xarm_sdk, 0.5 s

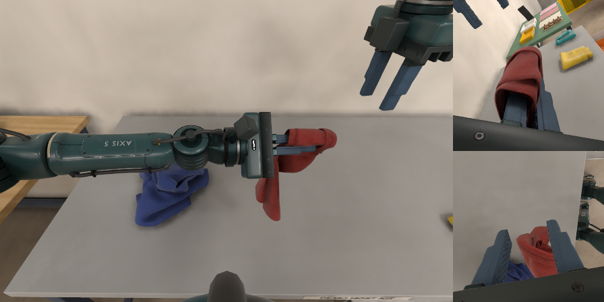R 451 -255 566, 1 0 -100, -98 -18 -1, 40. L 421 -146 484, 14 -99 -7, -70 -5 -71, 6. Base. Head 0 41. Camera 113 0 737, 75 0 -66, 0 -100 0
right.set_servo_cartesian([450.9, -255.2, 565.9, -179.6, -0.3, -79.6])
right.set_gripper_position(313)
left.set_servo_cartesian([420.6, -146.1, 483.9, -95.5, -44.6, -168.2])
left.set_gripper_position(44)
base.move(0.0, 0.0, 0.0)
head.move(0.1, 41.3)

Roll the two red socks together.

left.set_servo_cartesian([420.7, -146.0, 482.7, -95.8, -24.1, -169.9])
left.set_gripper_position(3)
base.move(0.1, 0.0, 0.0)
